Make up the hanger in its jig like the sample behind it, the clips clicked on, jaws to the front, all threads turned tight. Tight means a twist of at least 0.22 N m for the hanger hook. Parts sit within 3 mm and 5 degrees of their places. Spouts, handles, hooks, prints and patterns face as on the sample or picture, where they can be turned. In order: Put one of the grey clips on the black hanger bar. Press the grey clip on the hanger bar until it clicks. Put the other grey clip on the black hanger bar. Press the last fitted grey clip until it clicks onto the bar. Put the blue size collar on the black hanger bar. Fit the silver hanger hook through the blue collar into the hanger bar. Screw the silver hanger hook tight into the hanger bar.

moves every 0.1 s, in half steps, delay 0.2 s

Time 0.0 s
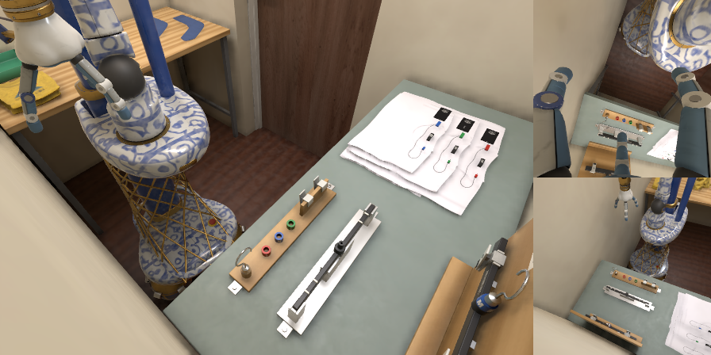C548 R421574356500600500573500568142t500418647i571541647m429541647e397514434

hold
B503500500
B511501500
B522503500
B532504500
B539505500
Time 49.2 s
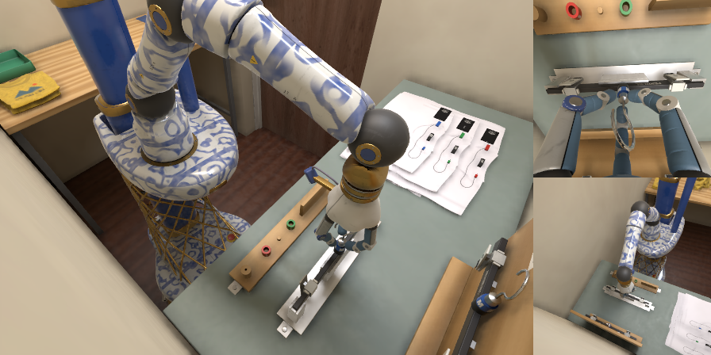C548 R537625318500600501593500538020t500482646i515509646m485509646e472536359

R502496499501382502500
R502498499500384500500
R502498499500386500500
R502498499501384502500
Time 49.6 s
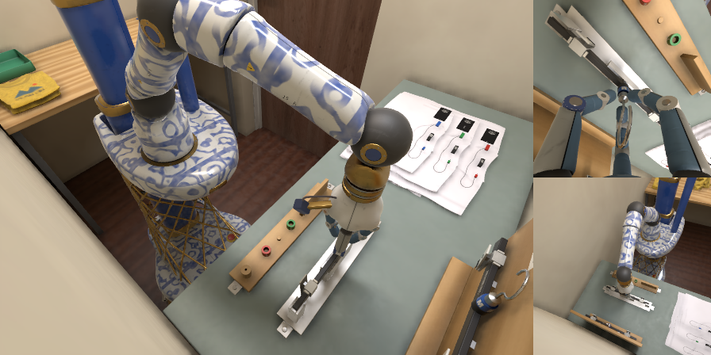C548 R537624317500600500533500594020t500482646i515509646m485509646e469538355

R504496499501384502500
R506490498500392500500
R509478496500406500500
R507464495500442500500
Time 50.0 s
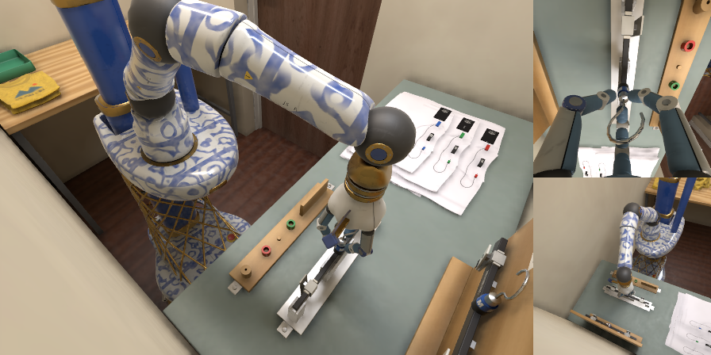C548 R538623317499600500453500588020t500482646i515509646m485509646e467540350

R507456495500476500500
R503468498
hold
hold
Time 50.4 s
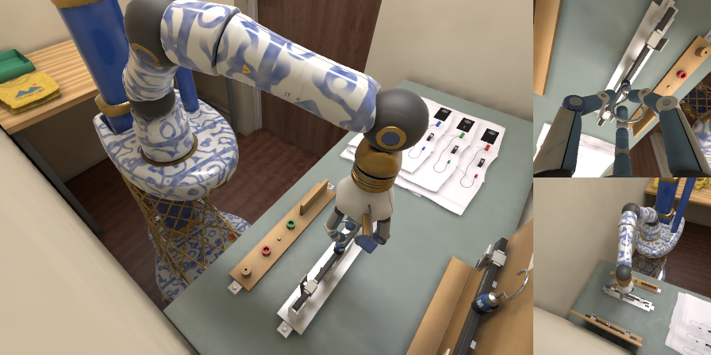C548 R539616316500600499425500566020t500482646i515509646m485509646e466540349

R500500500
R500498500500510500500
R496496498500550500500
R492494496500594500500
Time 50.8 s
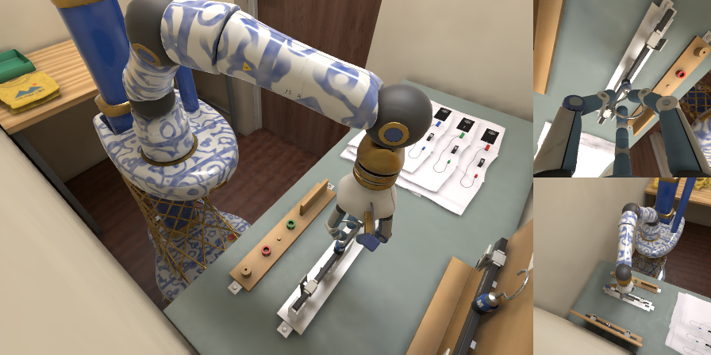C548 R540615316500600500426500567020t500482646i515509646m485509646e466540349

R489496495499618498500
R489498498499622498500
R487498499499622498500m499500500
R488498501500622500500
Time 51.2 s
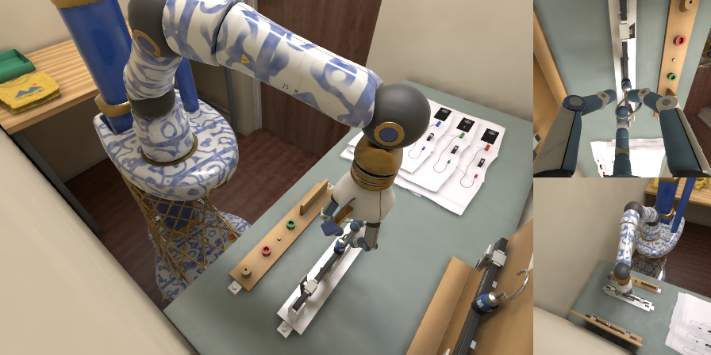C548 R538615315500600500483500599020t500482646i516508646m485510646e467538352

R489500505500622500500i500501501m500499500
R490500507500622500500m500498500
R492500510499622498500i500502501
R495500511499624498500
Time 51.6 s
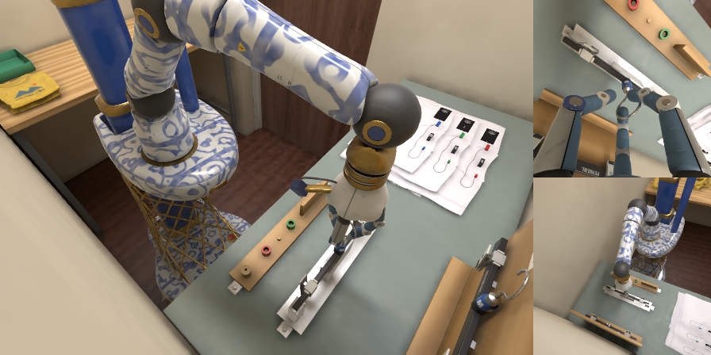C548 R536615316500600500565500576021t500482646i516508646m484511647e468535357

R497500509500622500500m501497500
R500500510500622500500i500501500m501496500
R501500509500622500500
R504500509499624498500
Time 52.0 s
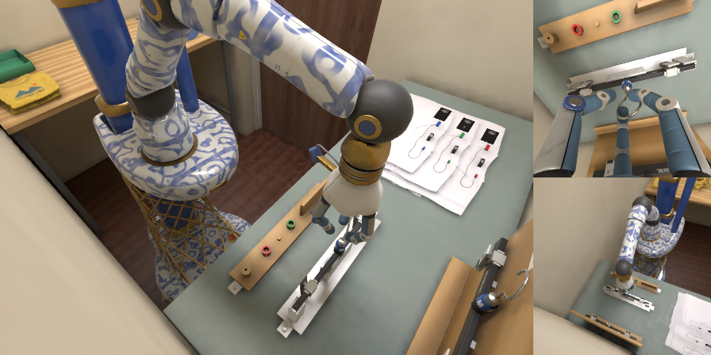C548 R535615318500600500600500498021t500482646i516509647m484511647e469533362

R506500508499624498500
R507500507500624500500
R509500506500622500500m498498499
R511500502499622498500i499501499
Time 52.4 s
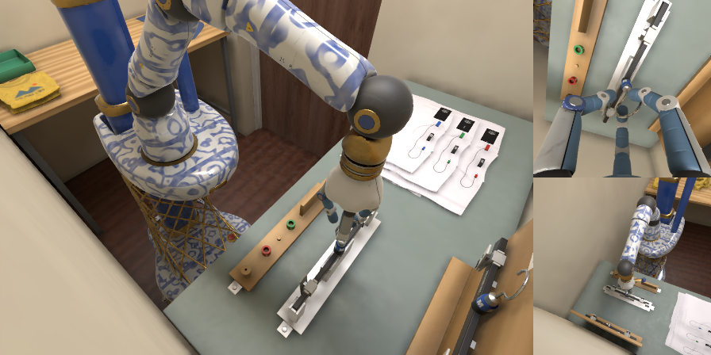C548 R536615320500600500561500421020t500482646i517509647m485509647e472532367

R512500499499624498500
R511498498499624498500m499499500
R509498496499622498500i499502500
R508500494499622498500
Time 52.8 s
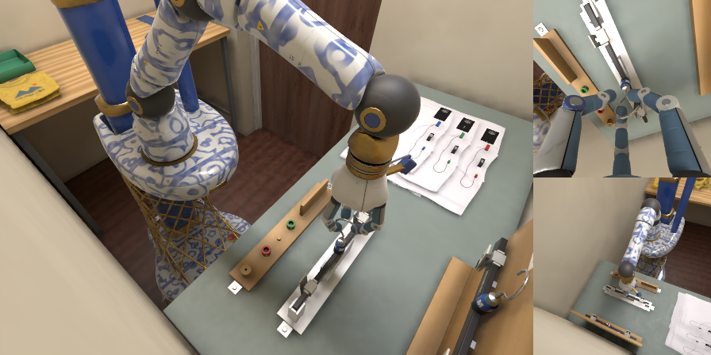C548 R538615321500600500477500403020t500482646i516508646m484508646e476533370

R507500493500624500500i500503500m500499500
R505500489500624500500i500502501
R502500489499622498500i500502501
R502500489499618498500m501499500
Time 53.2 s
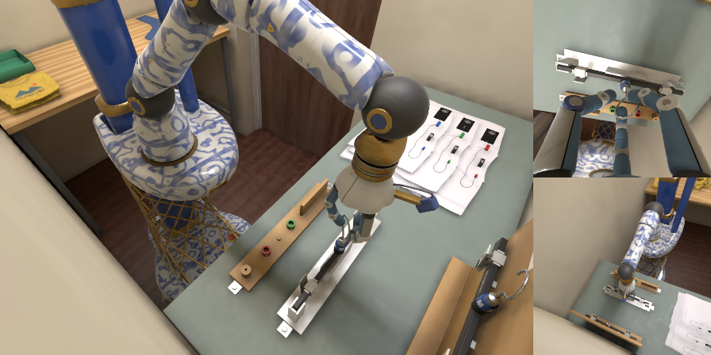C548 R540615319500600500410500456021t500482646i515509646m483509647e481535373

R499500491499598498500
R498500494498572501500
R499500498498538501500
hold
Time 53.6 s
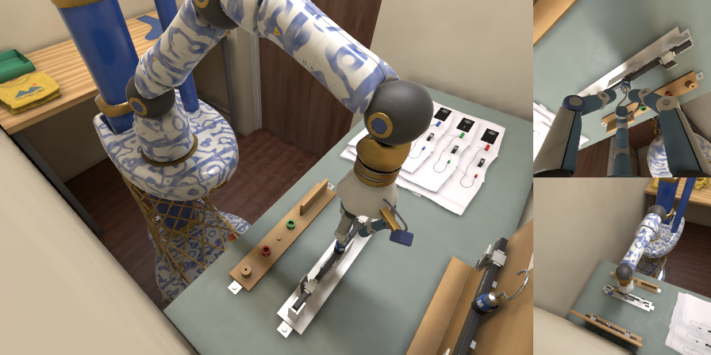C548 R540615317500600500405500531021t500482646i516510647m484509647e484538375

hold
hold
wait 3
Ri500500499
hold
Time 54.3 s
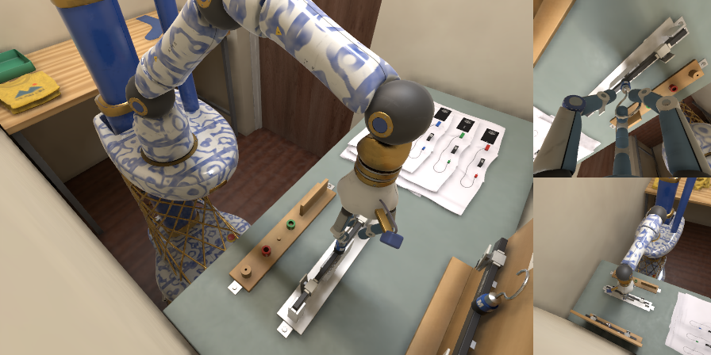C548 R540615317499600500408500540021t500482646i516510647m484509647e485538376

hold
R501500502500474500500
R503498505500444500500
R501488509501422502500
R500476510501408502500i500500501m500501500
R497464509500394500500
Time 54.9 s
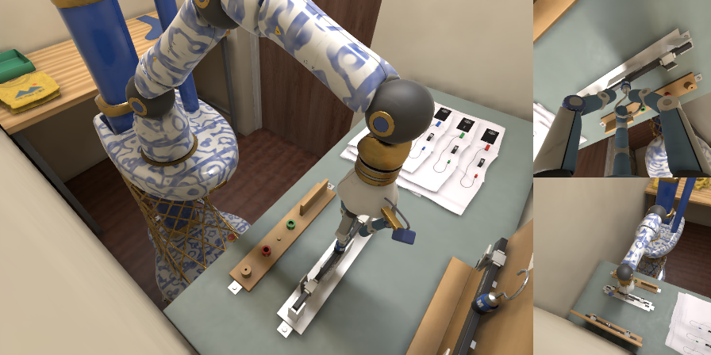C548 R541615318500600499401500515020t500482646i516510646m484508647e485538375

R496462508502384499500
R495468506501380502500
R493480505501378502500
R491490501501378502500
